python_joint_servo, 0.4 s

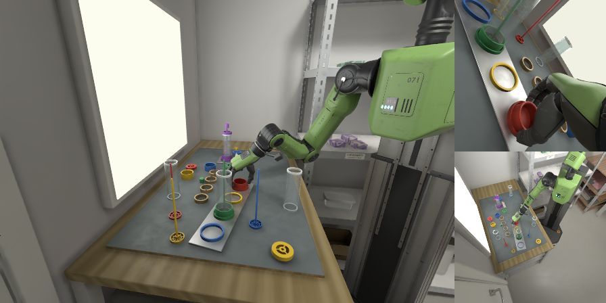R joints -3 27 125 -91 19, 431 -324 41, -6 -26 -96, 96 -27 1, 54, tips 15 10 124, 24 78 126, 7 78 126, -10 44 55. Torso joints 701. Base. Camera 802 302 412, -43 -85 -32, -89 45 0
arm.servo_j([-0.046, 0.465, 2.189, -1.591, 0.335])
arm.gripper.move(0.054)
arm.move_thumb(0.015, 0.010, 0.124)
arm.move_index(0.024, 0.078, 0.126)
arm.move_middle(0.007, 0.078, 0.126)
arm.move_ring(-0.010, 0.044, 0.055)
torso.move(0.701)
base.move(0.000, 0.000, 0.000)

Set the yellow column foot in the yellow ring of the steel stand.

arm.gripper.move(0.065)
arm.move_thumb(0.015, 0.007, 0.124)
arm.move_index(0.024, 0.086, 0.126)
arm.move_middle(0.007, 0.087, 0.126)
arm.move_ring(-0.010, 0.042, 0.063)
